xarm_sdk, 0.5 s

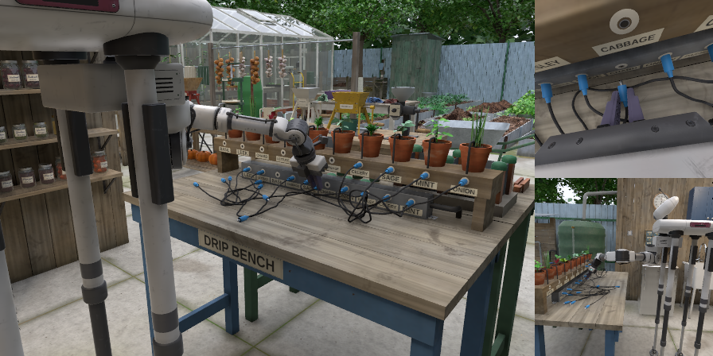R 814 -13 55, 50 1 -86, 1 -100 0, 13. Base. Camera -272 -782 438, 71 65 -26, 67 -74 -1
arm.set_servo_cartesian([814.4, -12.7, 54.8, -179.7, -30.2, 0.6])
arm.set_gripper_position(102)
base.move(0.0, 0.0, 0.0)

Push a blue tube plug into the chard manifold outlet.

arm.set_servo_cartesian([839.3, -17.6, 54.2, -179.8, -30.2, 0.6])
arm.set_gripper_position(2)
